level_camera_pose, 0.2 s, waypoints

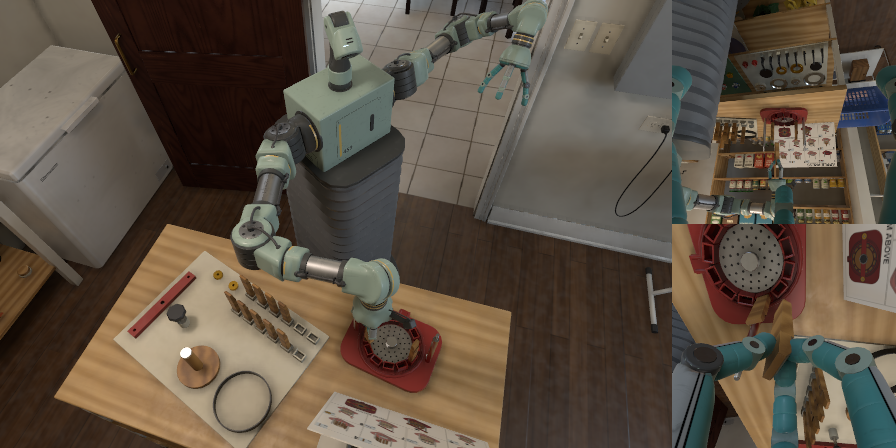R 45 1014 423, -1 100 3, -86 1 -50, 5, tips 0 -15 147, 7 5 144, -7 5 144. L 491 916 1145, -28 82 -51, 95 29 -6, 142, tips 0 82 147, 71 -41 147, -71 -41 147. Base. Camera 1279, -3 81 58, 100 4 0
R511754356499600503414501450005t500500500i500500500m500500500 L623729536472582449595529494142t500500500i500500500m500500500 B500500500

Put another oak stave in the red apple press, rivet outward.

R525760352499600503458502409000t500519490i499488496m503487495
